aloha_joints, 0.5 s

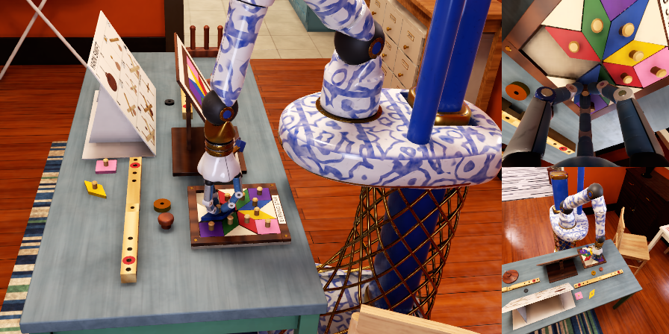R joints -31 42 -3 124 9 15 -94, 372 172 45, 0 -1 -100, -41 91 -1, 8, tips 0 -12 146, 11 6 145, -10 5 145. Torso joints 569. Base. Camera 454 1241 834, -12 -84 -54, -99 11 4
[-0.537, 0.736, -0.060, 2.161, 0.152, 0.263, -1.646, 0.05, 0.000, -0.012, 0.146, 0.011, 0.006, 0.145, -0.010, 0.005, 0.145, 0.569, 0.000, 0.000, 0.000]

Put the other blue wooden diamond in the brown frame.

[-0.538, 0.770, -0.058, 2.145, 0.158, 0.245, -1.632, 0.00, 0.000, -0.006, 0.143, 0.002, 0.001, 0.140, -0.001, 0.000, 0.140, 0.569, 0.000, 0.000, 0.000]
